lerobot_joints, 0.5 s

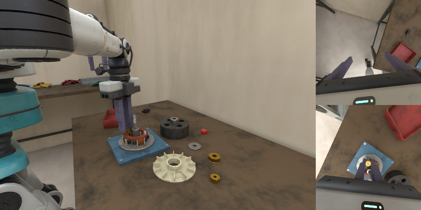R joints 75 96 -79 134 89 -87 -55, 285 -387 62, -1 0 -100, 100 4 -1, 20. L joints 125 16 -113 76 125 -88 52, 500 80 240, 0 0 -100, 0 -100 0, 128. Torso joints 347. Base. Camera -35 -801 292, 74 61 -29, 63 -78 -5
{"right_j1.pos": 75.4, "right_j2.pos": 96.3, "right_j3.pos": -78.7, "right_j4.pos": 133.5, "right_j5.pos": 89.0, "right_j6.pos": -87.0, "right_j7.pos": -55.2, "right_grip.pos": 15, "left_j1.pos": 124.7, "left_j2.pos": 15.8, "left_j3.pos": -112.9, "left_j4.pos": 75.7, "left_j5.pos": 125.1, "left_j6.pos": -87.9, "left_j7.pos": 52.4, "left_grip.pos": 100, "t1.pos": 346.7, "forward.pos": 0.0, "left.pos": 0.0, "turn_left.pos": 0.0}

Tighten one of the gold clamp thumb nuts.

{"right_j1.pos": 73.5, "right_j2.pos": 96.2, "right_j3.pos": -77.0, "right_j4.pos": 133.2, "right_j5.pos": 89.2, "right_j6.pos": -86.8, "right_j7.pos": -38.9, "right_grip.pos": 27, "left_j1.pos": 124.7, "left_j2.pos": 15.8, "left_j3.pos": -112.9, "left_j4.pos": 75.7, "left_j5.pos": 125.1, "left_j6.pos": -87.9, "left_j7.pos": 52.4, "left_grip.pos": 100, "t1.pos": 346.7, "forward.pos": -0.1, "left.pos": 0.0, "turn_left.pos": 0.0}
